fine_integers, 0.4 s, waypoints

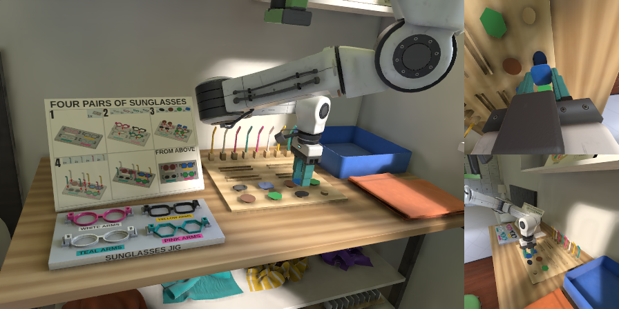R 674 -25 76, 0 -1 -100, -99 -12 0, 39. Base. Camera -172 419 508, 90 -23 -37, -21 -97 9
67439,-2454,7619,23471,-20806,163,3887,0,0,0

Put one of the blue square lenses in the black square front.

64682,13899,7603,23586,-20741,-32,3403,-1,-1,0
